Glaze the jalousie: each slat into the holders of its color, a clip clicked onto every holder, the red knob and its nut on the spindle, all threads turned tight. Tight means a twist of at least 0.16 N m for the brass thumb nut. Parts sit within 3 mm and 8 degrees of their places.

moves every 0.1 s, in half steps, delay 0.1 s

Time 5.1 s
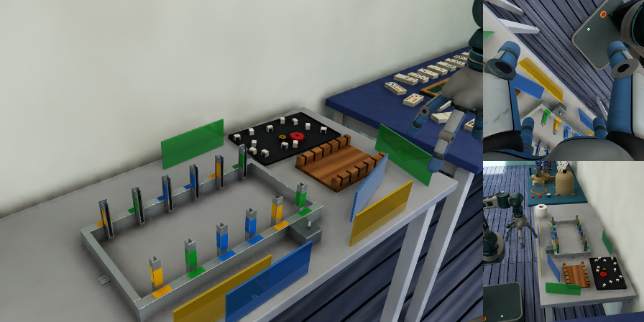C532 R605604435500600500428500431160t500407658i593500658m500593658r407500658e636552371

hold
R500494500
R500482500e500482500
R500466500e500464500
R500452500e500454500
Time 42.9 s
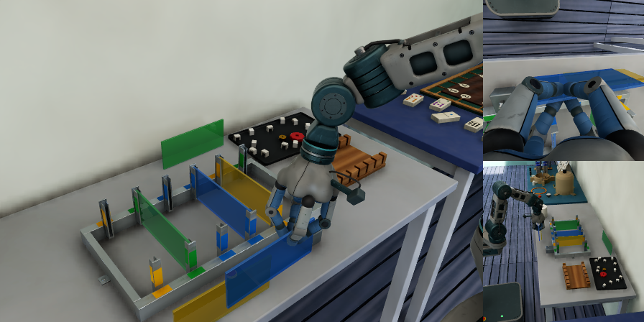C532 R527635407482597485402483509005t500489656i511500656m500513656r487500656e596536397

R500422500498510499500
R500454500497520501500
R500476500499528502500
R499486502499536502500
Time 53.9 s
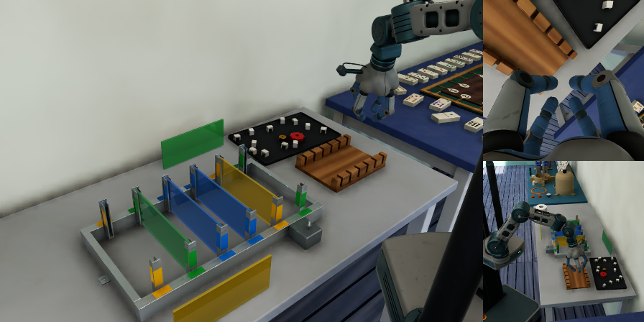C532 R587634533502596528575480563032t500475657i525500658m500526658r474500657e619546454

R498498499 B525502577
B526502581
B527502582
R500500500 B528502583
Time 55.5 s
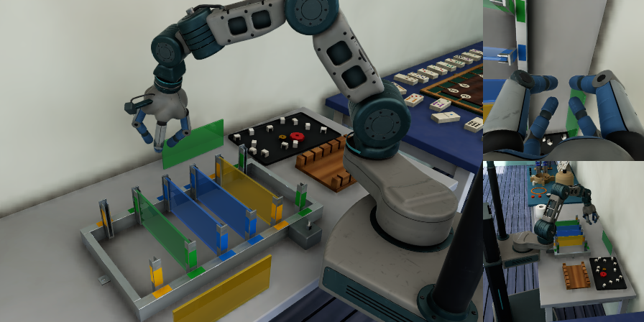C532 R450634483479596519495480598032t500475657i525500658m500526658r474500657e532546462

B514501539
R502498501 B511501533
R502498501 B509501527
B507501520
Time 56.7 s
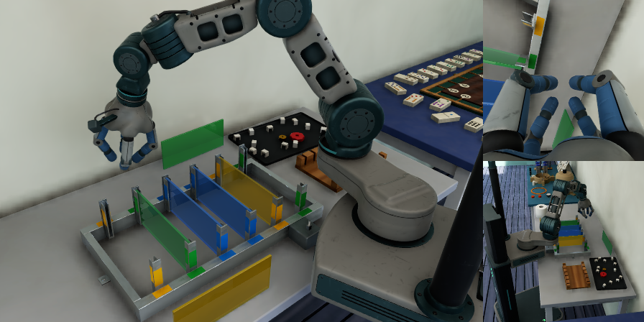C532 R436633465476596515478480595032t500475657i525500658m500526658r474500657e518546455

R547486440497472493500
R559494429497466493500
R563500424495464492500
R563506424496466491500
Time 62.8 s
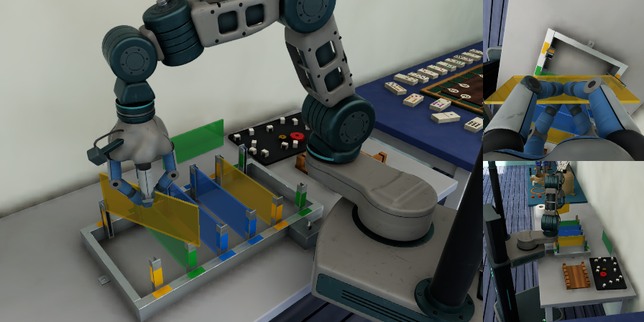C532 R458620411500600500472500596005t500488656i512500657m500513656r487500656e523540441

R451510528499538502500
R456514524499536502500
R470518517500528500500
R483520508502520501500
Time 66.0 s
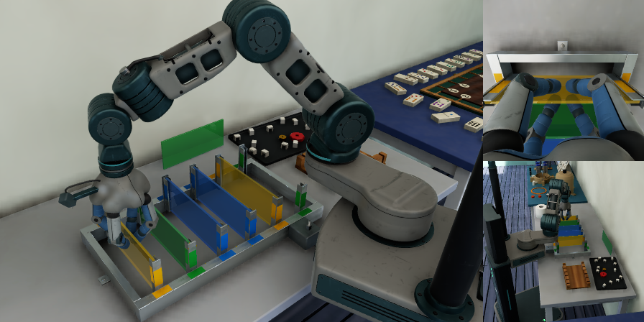C532 R446651418500600501508499600022t500479657i520500657m500521657r480500657e506551438

Rt500498500i503500500m500502500
Rt500501500r500500501
R500496500t500500501m500500501
R500482500
R502466501
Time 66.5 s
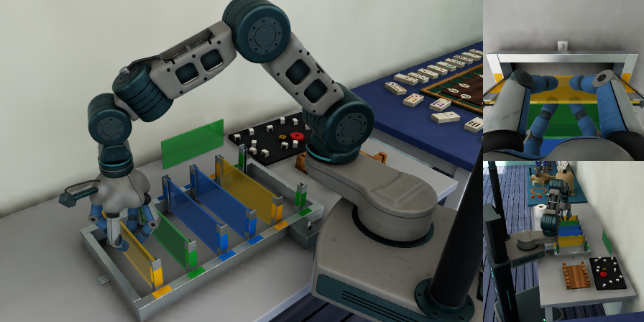C532 R446651418500600501508499600031t500475657i525500657m500525657r475500657e507551438

R504446509500496500500
R505438522500490500500t500500499
R508450550501480498500
R512470574502470497500
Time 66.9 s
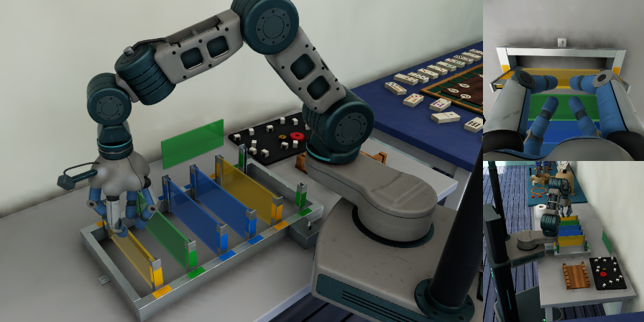C532 R446640420499600501505499600032t500475658i525500657m500525658r475500658e510547440

R515484588502464497500e524496544
R516490591504464498500
R518494592504464498500
R517498589504462498500
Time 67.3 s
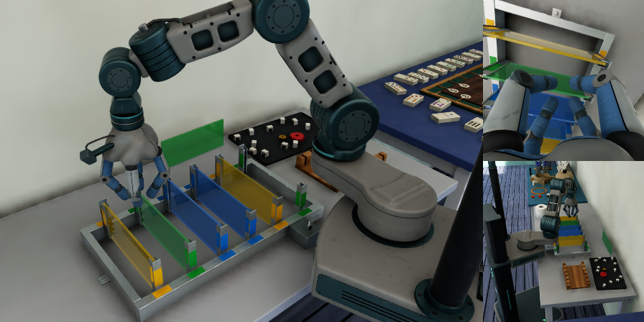C532 R450636437501600503481498598032t500475657i525500657m500525658r475500658e516546448

R516498591503462499500
R517498589503462499500
R516498591504462498500
R516498591504462498500
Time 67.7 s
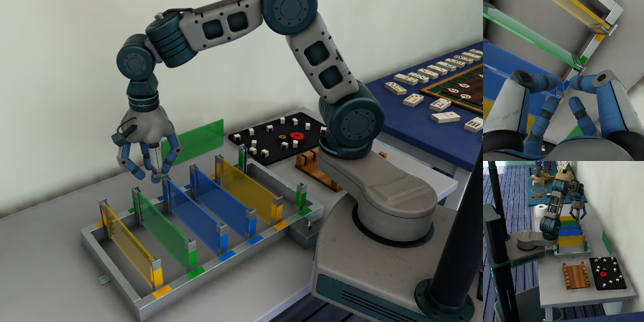C532 R454635456500600505454496589032t500475657i525500657m500525658r475500658e521544456

R516500591503462499500
R518500592503462499500
R517502589504462500500
R517504589504462500500
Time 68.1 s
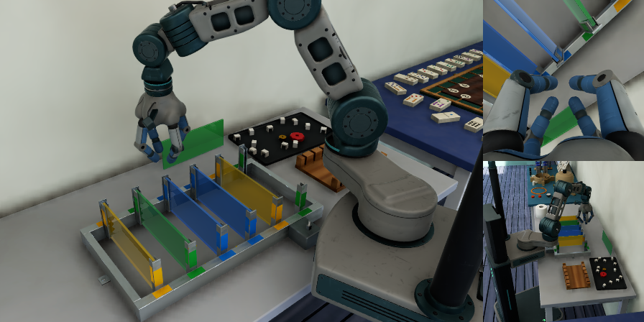C532 R457635476500600507431495573032t500475657i525500657m500525658r475500658e524544463

R519504590504462500500
R518504592504462500500
R516504591504462500500e513514539
R516506591504462500500
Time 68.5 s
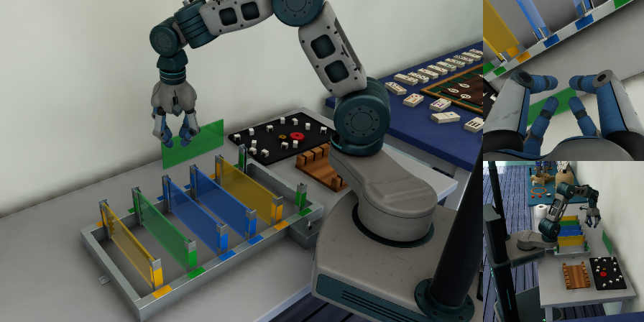C532 R461636495497600509414493551032t500475657i525500657m500525658r475500658e528545471

R519508590503462502500
R517508589503462502500
R515514588503462502500
R514518582503466502500
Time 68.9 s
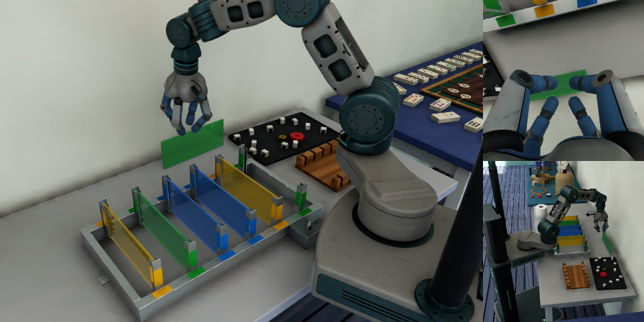C532 R465638514494599510403492524032t500475657i525500657m500525658r475500658e531548479

R513522562502476501500
R508522536502484501500
R502514515
hold
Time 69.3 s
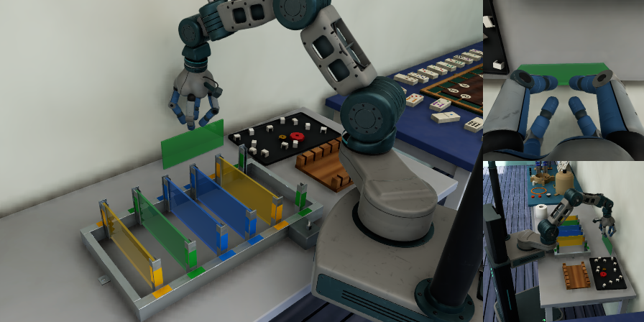C532 R468642528491599510401491505032t500475657i525500657m500525658r475500658e531551486

R500500500
hold
hold
hold
R501512498
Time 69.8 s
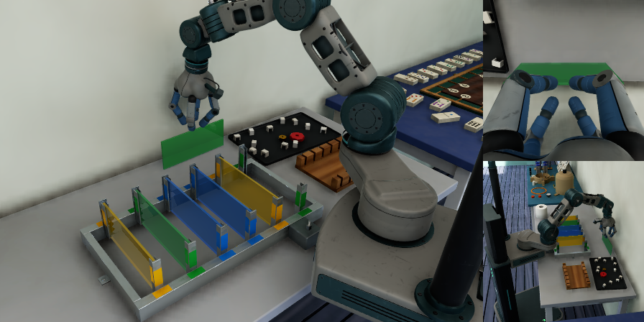C532 R468643528491599510401490505032t500475657i525500657m500525658r475500658e531552487

R501526498t500504500i495500500m500494499r506500499
R501536498
R498540499t500504500m500494500r505500500
R500538500t500504500i495500500m500495500r504500500
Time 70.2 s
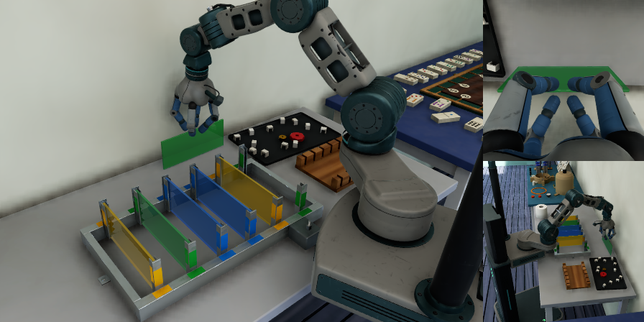C532 R468648528491599510401491505024t500478657i522500657m500521657r479500657e530553487

R500530500t500504500i495500500m500495500r504500500
R500516500t500504500i495500500m500495500r505500500
Rt500504500i495500500m500495500r504500500
Rt500504500i495500500m500495500r504500500
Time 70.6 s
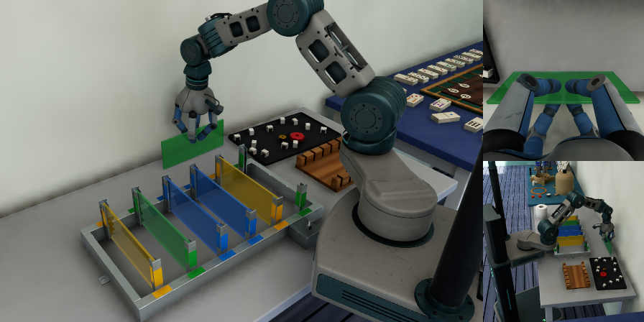C532 R468654528491599510401491505014t500482657i517500657m500516658r484500657e528555488

R500500500t500505500i501500500m500500499r499500500
Rt500505497i490500495m500490494r510500495
R500498500t500516489i473500482m500472481r527500482
R500484500t500525481i460500468m500459467r540500468
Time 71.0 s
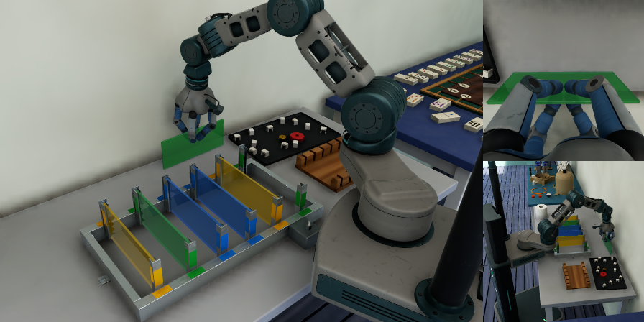C532 R468654528491599510401491505009t500486657i515500657m500514657r486500657e528555488

R500462500t500527481i459500465m500458465r541500466
R500436500r539500467
R501418498500502500500
R512424489500516500500e525476483
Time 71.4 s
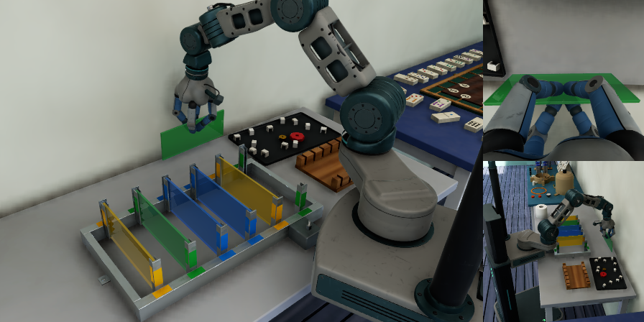C532 R468644528491599510401490505005t500488655i513500656m500512656r488500656e530552487

R524442477499530497500
R534456469498536499500
R537462464498538499500
R540464464498538499500
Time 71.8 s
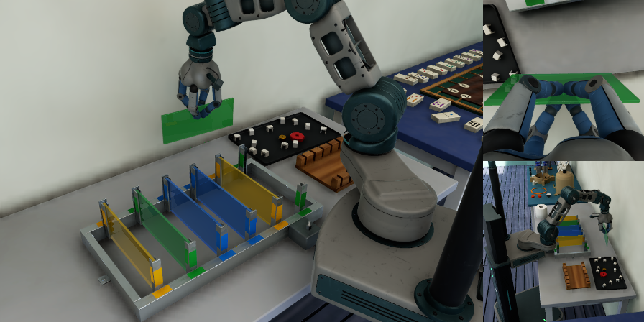C532 R473633523493599511404491526005t500488655i513500656m500512656r488500656e536547482

R542464463497538498500
R542468463497538498500
R543470461498536499500
R545472460498536499500
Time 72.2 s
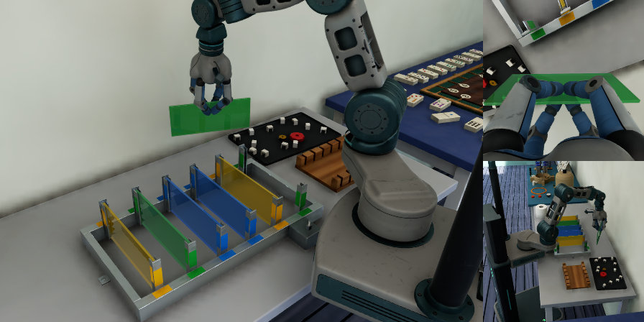C532 R482626515497599511415492552005t500488655i513500656m500512656r488500656e544541477

R545474460498538499500
R545478460497538498500
R545482460497538498500
R546486458497538501500t500525483i460501466r539501467
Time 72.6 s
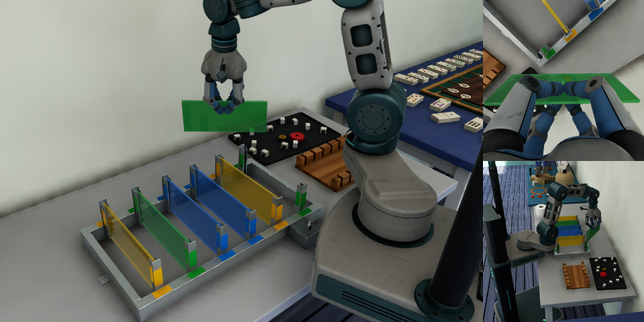C532 R492621506500599510432493573005t500488655i513500656m500512656r488500656e553536471

R548492457497538501500
R548494457498536499500
R548496457497536498500
R547498456497538501500
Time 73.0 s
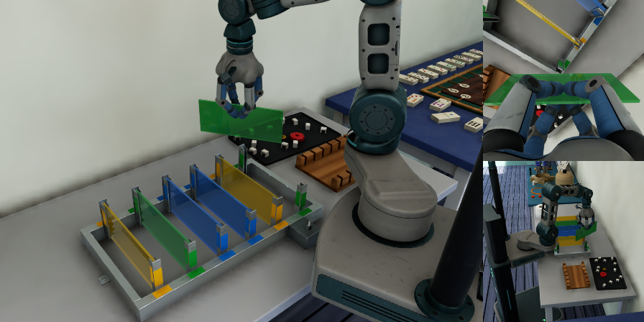C532 R502619497503600509455493589005t500487655i513500656m500512656r488500656e563534467

R548500457497538501500
R548502457497538501500
R547504459497538501500
R547508459497538501500
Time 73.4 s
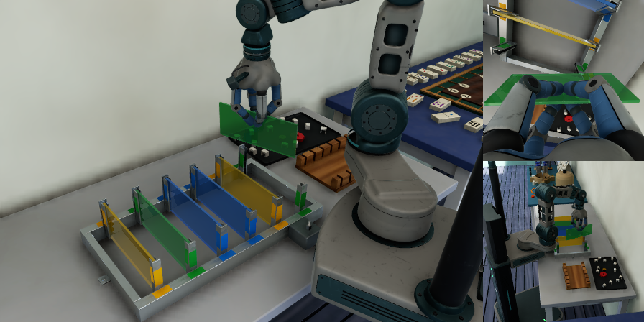C532 R512620488504600507482494598005t500487655i513500656m500512656r488500656e574533464

R545514460497536501500e543500499
R533518471497530501500
R520520484497522501500
R507514493498512499500
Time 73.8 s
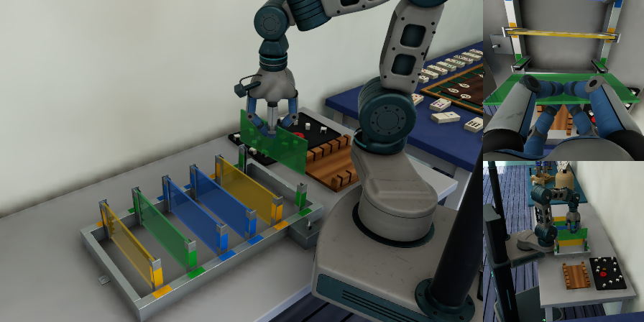C532 R520623481504600504506495600005t500487655i513500656m500512656r488500656e583533463

Rt500524483i460501465r539501467
hold
hold
R500504500501498503500
R499512502504498505500
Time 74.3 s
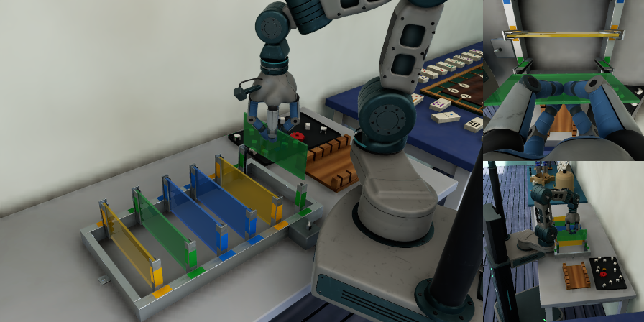C532 R520625480505600504509496600005t500487655i513500656m500512656r488500656e583533463

R500516500
R498518499
R500524500
R500532500
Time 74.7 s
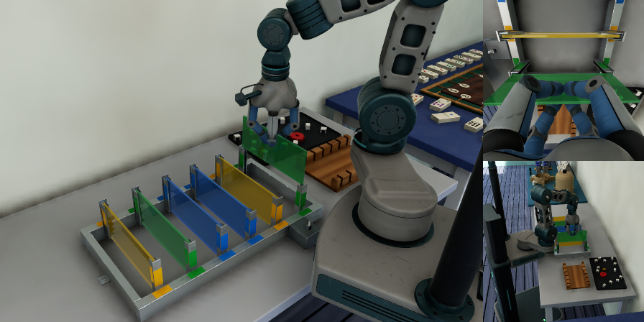C532 R520628480503600506508494599005t500487655i513500656m500512656r488500656e583533463

R500552500t500524484i460501465m500459465r539501467
R500570500i460501465r539501467
R500574500i460501465r539501467
R500566500i460501465r539501467e455510514
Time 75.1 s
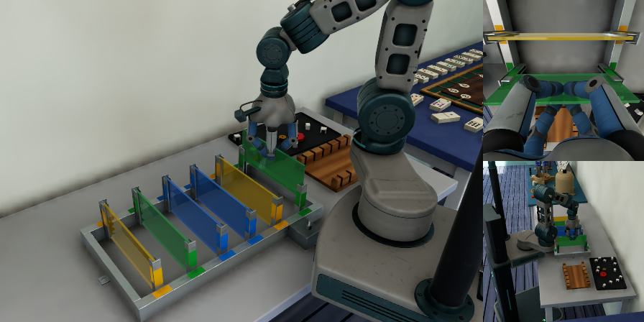C532 R520639480503600506508494599005t500487655i513500656m500512656r488500656e576533464

R501548498i459501465r539501467e474512512
R501526498i460501465r539501467e488510504
R498510499i459501465r539501467
Ri459501465r539501467
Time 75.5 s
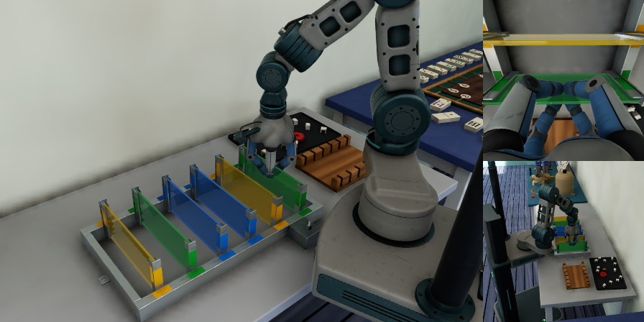C532 R520650480503600506508494599005t500487655i513500656m500512656r488500656e569535466

Ri460501465r539501467
Ri459501465r539502467
Rt500518488i467501475m500467475r531501477
Rt500507496i488501493m500488493r512501493
Rt500499500i501500500m500501500r499500500
Rt500497500i503500500m500503500r497500500
R500500500t500495500i504500500m500505500r495500500
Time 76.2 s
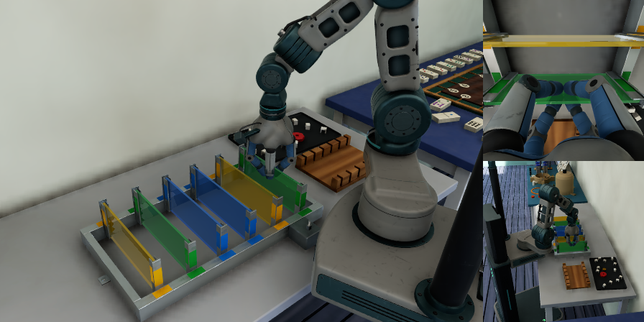C532 R520651480503600506508494599008t500486655i514500656m500513657r487500656e569535466

Rt500491501i509500500m500510500r490500500
Rt500489502i510500501m500512501r489500501
Rt500494502m500507501r493500501
R500498500t500499501i503500501
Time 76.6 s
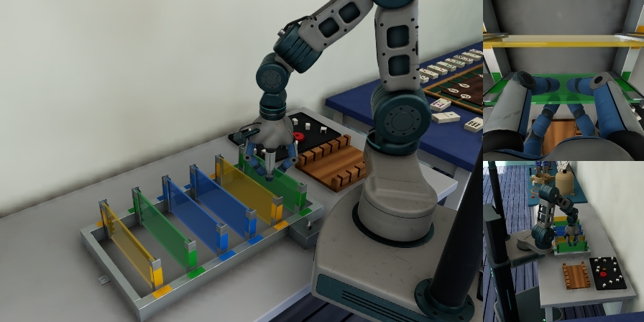C532 R520651480503600506508494599026t500477656i522500657m500522657r478500656e569535466

R500490500
R500478500i499500500
R500460500
R500448500
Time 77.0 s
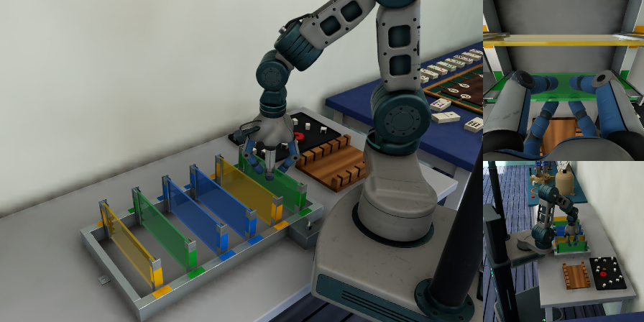C532 R520649480503600506508494599030t500476657i525500658m500525658r475500657e570534466

R500454500
R500470500
R500486500
hold
